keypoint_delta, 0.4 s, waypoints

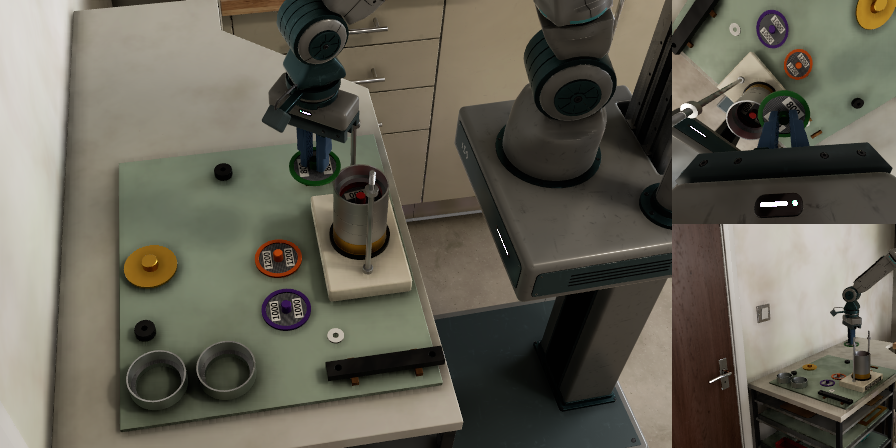R -28 857 845, 0 100 0, -90 0 43, 13. Base. Camera 1059, 0 76 65, 100 0 0

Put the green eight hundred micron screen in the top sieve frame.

R561502493488500505512500493 B500500500
